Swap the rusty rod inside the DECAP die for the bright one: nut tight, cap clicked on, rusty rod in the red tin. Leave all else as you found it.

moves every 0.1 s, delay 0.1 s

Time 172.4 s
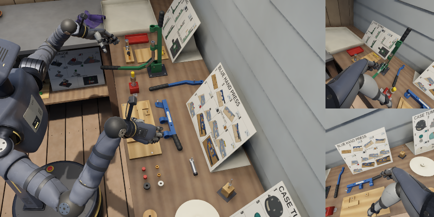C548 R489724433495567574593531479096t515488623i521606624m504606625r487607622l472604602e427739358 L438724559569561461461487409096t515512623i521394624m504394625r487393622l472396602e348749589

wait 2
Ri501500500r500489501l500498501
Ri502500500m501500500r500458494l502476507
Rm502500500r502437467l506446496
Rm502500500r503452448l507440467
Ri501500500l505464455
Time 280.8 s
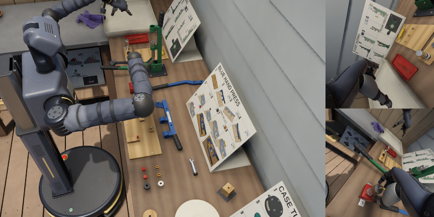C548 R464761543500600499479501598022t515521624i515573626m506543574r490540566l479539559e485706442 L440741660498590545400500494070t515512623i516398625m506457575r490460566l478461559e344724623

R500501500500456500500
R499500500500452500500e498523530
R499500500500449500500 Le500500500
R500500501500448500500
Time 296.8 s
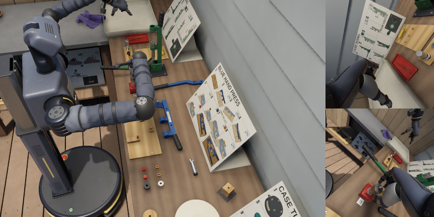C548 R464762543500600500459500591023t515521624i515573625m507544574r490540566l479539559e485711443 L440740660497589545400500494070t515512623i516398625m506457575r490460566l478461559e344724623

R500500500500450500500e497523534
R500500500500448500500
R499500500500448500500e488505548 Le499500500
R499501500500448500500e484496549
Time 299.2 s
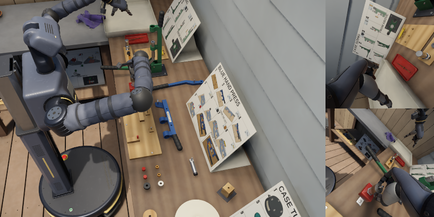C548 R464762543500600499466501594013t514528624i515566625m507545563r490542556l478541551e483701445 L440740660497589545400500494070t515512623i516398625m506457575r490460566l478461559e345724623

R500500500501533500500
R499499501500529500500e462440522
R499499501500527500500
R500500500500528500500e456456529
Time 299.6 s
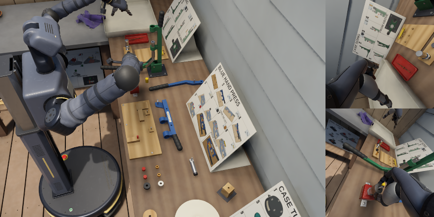C548 R464762543500600500512500599013t514528624i515566625m507545563r490542556l478542551e471677449 L440740660497589545400500494070t515512623i516398625m506457575r490460566l478461559e344724623

R500500500500529500500e473478520
R500500500500530500500e493497511
R500500500500530500500e506508507
R500500501500536500500e512516511
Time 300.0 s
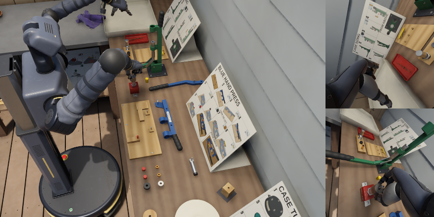C548 R464762543500600500552500585013t514528624i515566625m507545563r490542556l478542551e459666457 L440741660497590545400500494070t515512623i516398625m506457575r490460566l478461559e344724623

R500500501500545500500e512521520
R500500501500550500500e511527528
R500500501500552500500e513536533
R501499501500553500500t506520494i503483494r499501500e515546535
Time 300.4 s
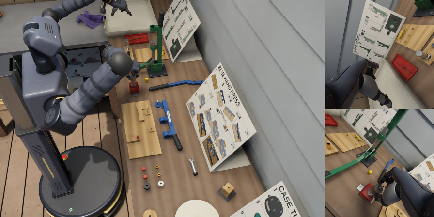C548 R464762543500600500594500535013t513528624i515566625m507545563r490542556l478542551e464674465 L440740660498589545400500494070t515512623i516398625m506457575r490460566l478461559e344724623

R501499500500553500500e514554534
R500500500500542500500t509519495i502484495e508545527
R500500500499521500500t510520494i501484495
Rt512521494i501483495
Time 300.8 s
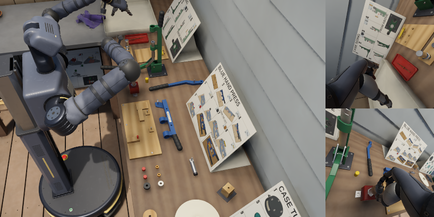C548 R464762544501600501596500471012t509528624i516565625m507545563r490543556l478542551e469694478 L440741660497590545400500494070t515512623i516398625m506457575r490460566l478461559e344724623

hold
Rt513520494i502484495
Rt513518495i501485495
Rt510513497i501490497
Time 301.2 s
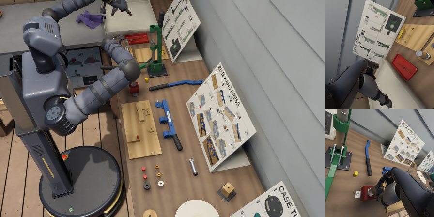C548 R464762544501600500595499469012t510528624i516565625m507545563r490543556l478542551e469695479 L440741660497589545400500494070t515512623i516398625m506457575r490460566l478461559e344724623

Rt503505499i500496499e503506499
R500498499500500500500t499499500i500501500
R500491499t499498500i500502500
R500483500500501500500t500497500i500503500
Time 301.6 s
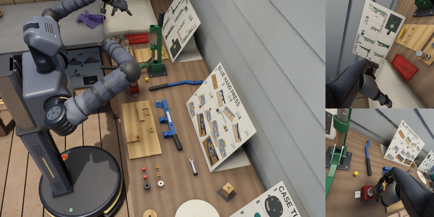C548 R464761543500600500595500470015t510526624i516567625m507545563r490543556l478542551e470697479 L440741660497590544400500494070t515512623i516398625m506457575r490460566l478461559e344724623

R499480500t500497500i500504500
R499482500t503495500i500504500m500499505r500498503l500499501
R500490500t504496500m500498507r501497504l501498505
Rt504498500i499502500m499499507r500498507l500499504
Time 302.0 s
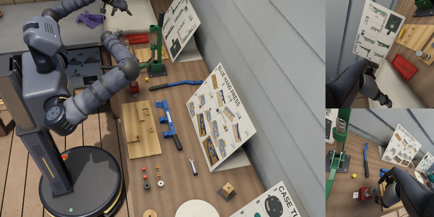C548 R464754544500600500595500469021t511521624i516572625m507544566r490542558l478541552e469693478 L440740660497589545400500494070t515512623i516398625m506457575r490460566l478461559e344724623

Rm499500506
Rr500500504l500500502
R500499499t501500500r500500501
Rt501497501i501505501m500500505
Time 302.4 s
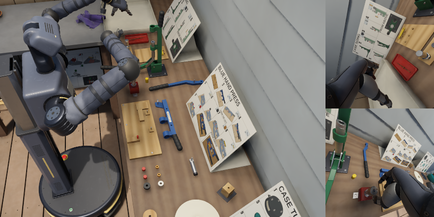C548 R464753544500600500595500469023t514520624i515573625m506543573r490540564l478540556e469693478 L440741660497589545400500494070t515512623i516398625m506457575r490460566l478461559e344724623

Rt500487502i501515502m499504522l500500502
R500500500t500476501i503524501m499527544r500500501
Rt501473498i505522499m499552544r500500502
Ri505516497m501552526l501500501
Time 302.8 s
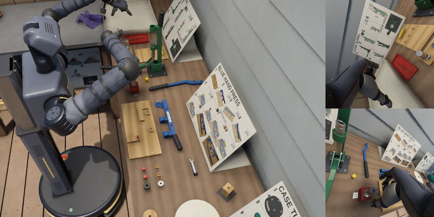C548 R464753543500600500595500469048t514506626i516590627m505549600r490540564l478540558e469693478 L440741660497589545400500494070t515512623i516398625m506457575r490460566l478461559e344724623

Ri505508498m501536506
Rt500497499m501517500l501499501
hold
R500500500500499500500t500506501i501497501m501496500
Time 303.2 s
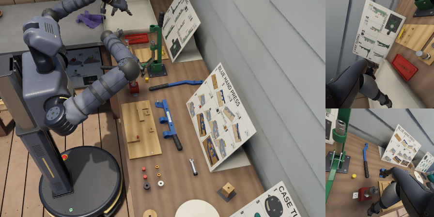C548 R464753543500600500595500469096t515488623i523606624m506605626r490540566l479539560e469693478 L440741660497589545400500494070t515512623i516398625m506457575r490460566l478461559e344724623

R500494501498487498500t500515501i501488501m500488499
R501488502496472495500t500515501i500488501m500489500
R502487503496465493500t500512500i500489500m500488500
R504490504496463493500t500512500i500489500m500488500
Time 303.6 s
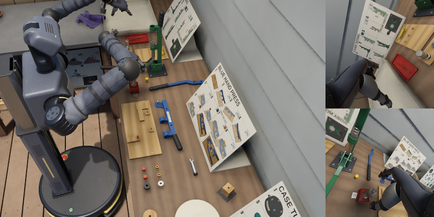C548 R464750544506600497600494496076t515503625i524593626m506594625r490540566l479539560e469691475 L440741660497590544400500494070t515512623i516398625m506457575r490460566l478461559e344724623

R507493507495463493500t500513500i500489500m500488500e513506479
R509496510495464493500t500512500i500490500m500488500e514511479
R510499511496464494500t500510500i500489500m500488500e512508478
R511500511496464494500t500500499i500499500m500499500e511506476
